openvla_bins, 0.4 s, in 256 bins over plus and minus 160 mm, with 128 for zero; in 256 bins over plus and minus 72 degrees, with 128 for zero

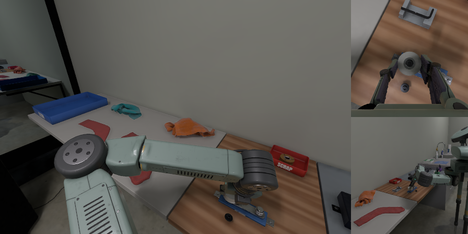R 193 254 527, 9 58 81, 98 10 -18, 53. Base. Camera 523, 0 -89 -46

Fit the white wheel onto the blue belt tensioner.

128 131 129 128 128 128 94 128 128 128
